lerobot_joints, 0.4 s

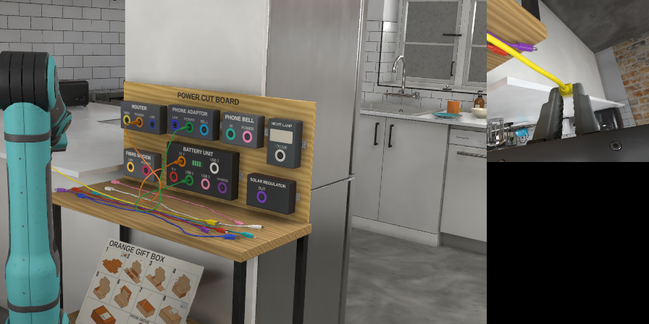R joints -58 -9 119 32 26 -42, 363 572 135, 19 72 -66, -97 25 0, 13. Camera -525 -1259 545, 68 70 -20, 72 -69 4
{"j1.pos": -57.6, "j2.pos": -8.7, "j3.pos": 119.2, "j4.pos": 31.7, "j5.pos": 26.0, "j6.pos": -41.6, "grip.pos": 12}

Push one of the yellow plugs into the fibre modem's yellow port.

{"j1.pos": -64.0, "j2.pos": -13.6, "j3.pos": 123.3, "j4.pos": -6.5, "j5.pos": 20.7, "j6.pos": 7.6, "grip.pos": 0}
